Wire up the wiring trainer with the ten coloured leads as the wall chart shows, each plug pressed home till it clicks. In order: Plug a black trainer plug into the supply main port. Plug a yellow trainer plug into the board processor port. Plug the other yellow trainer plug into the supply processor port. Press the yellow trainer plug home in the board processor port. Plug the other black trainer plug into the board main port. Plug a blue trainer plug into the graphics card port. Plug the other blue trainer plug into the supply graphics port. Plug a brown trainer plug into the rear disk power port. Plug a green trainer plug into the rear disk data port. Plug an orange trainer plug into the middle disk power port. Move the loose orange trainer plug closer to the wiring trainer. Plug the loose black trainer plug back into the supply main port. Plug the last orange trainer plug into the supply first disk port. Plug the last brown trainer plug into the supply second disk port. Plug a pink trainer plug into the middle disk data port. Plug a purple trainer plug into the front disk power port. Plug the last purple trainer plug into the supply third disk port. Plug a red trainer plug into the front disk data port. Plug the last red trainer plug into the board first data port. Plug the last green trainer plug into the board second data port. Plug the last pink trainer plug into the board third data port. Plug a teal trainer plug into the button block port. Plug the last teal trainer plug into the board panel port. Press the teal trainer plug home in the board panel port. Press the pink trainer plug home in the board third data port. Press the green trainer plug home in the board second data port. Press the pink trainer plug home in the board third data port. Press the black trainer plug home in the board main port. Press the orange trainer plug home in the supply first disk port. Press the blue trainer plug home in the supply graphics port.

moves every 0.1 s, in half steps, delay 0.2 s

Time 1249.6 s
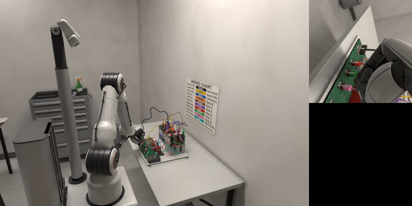C517 R476683579558579522466499594000t530562614i525566676m509562606r486557594l468555585e448544478

R459498580510500497500
R461498584512500497500
R465496582512500497500
R471494582512500497500
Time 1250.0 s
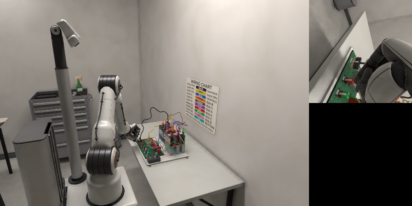C517 R466681591559576526466495594000t530562614i525568677m509562606r486557594l468555585e443548485

R482496575511500496500
R496500563
R510502546506498499500
R516502528506498499500
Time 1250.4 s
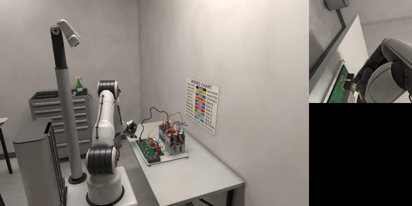C517 R459681611562573531467489594000t530562614i525568677m509562606r486557594l468555585e439557494

R514502514
R509500507
R506500502
R503500500
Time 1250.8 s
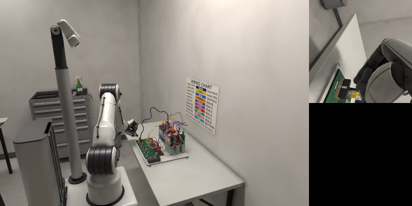C517 R461682619562571532467487593000t530562614i525568677m509562606r486557594l468555585e440561498

hold
hold
R509504502502500501500
R518512504
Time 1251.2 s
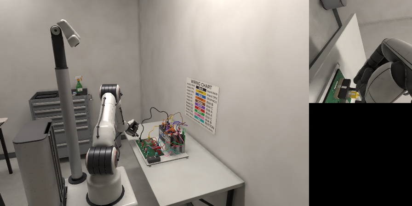C517 R462682620562571533466486593000t530562614i525568677m509562606r486557594l468555585e441562498

R518514504
R509510502
R501508498
R500508497
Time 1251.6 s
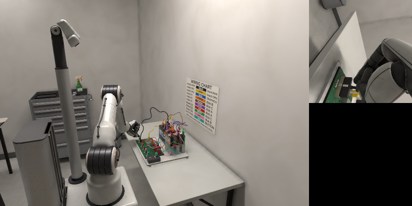C517 R464684621562571533466486593000t530562614i525568677m509562606r486557594l468555585e442563500

R500506497
R500504497i500499500
R500508497
R498510496
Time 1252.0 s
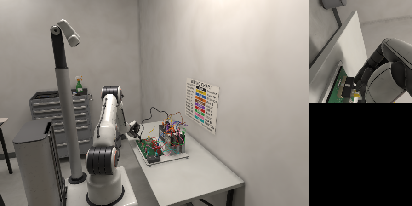C517 R465686621562571533466485593000t530562614i525568677m509562606r486557594l468555585e442564500

R497510495i500501500
hold
hold
R499506494i499503501
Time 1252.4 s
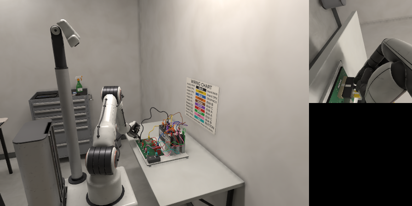C517 R464686621562571534466485593000t530562614i525567676m509562606r486557594l468555585e442565501

hold
Ri499504501
Ri499503501
hold
hold
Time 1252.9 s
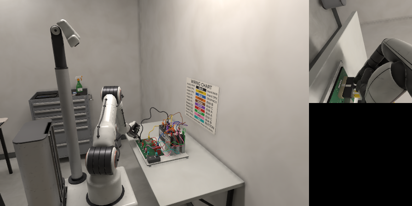C517 R464686621562571534466485593000t530562614i524567677m509562606r486557594l468555585e442565501

R500500497
R498496496
R495490493
R492488491
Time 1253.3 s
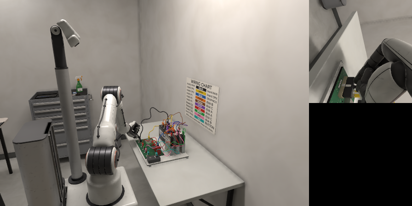C517 R464686621562571533466485593000t530562614i524569677m509562606r486557594l468555585e442565501

R487488487i500499500
R487494482i500498499
R494496475
R504498470
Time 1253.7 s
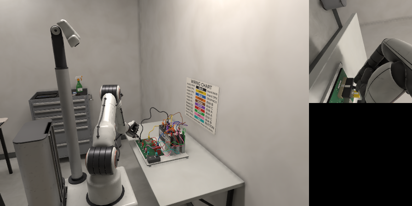C517 R462685619561571534466486593000t530562614i524570677m509562606r486557594l468555585e441563499

R514498473i500499500
R521500481
R523502490i500500501
R520502498i500501500
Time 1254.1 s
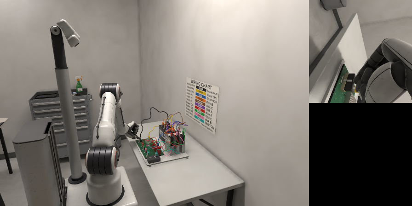C517 R463684613561571534466485593000t530562614i524568677m509562606r486557594l468555585e441560497

R513506500
R507506501i500502501
R502506497
R500506497i499502501
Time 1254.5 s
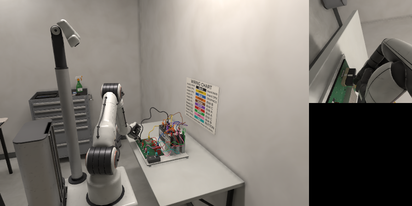C517 R466685613561571533466486593000t530562614i525565676m509562606r486557594l468555585e443560497

R500508497i499503501
R500510497500500500500
R500512497i499505502
hold
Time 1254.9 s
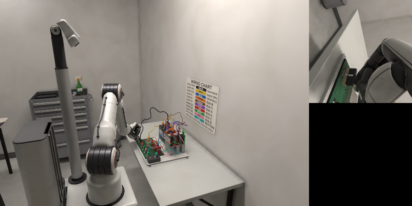C517 R467686613562571534466485593000t530562614i525565676m509562606r486557594l468555585e443561497

R500510497i499506502
R500508497i499507502
hold
Ri499508502
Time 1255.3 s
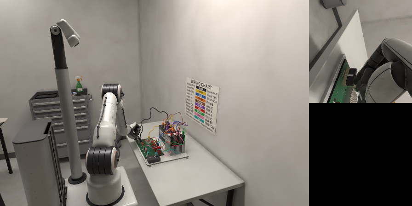C517 R467686613562571534466485593000t530562614i525565676m509562606r486557594l468555585e443561498

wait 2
R501502498
R500496497i498509503
R498490496i498509503
R495484493i499506502
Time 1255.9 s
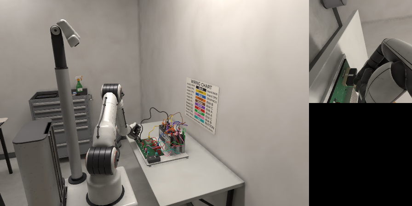C517 R467686613562571534466485593000t530562614i525565676m509562606r486557594l468555585e443561498

R487474487i500498499
R483464479500498500500i501495498
R487448472503496500500i501496499
R495432468504496501500
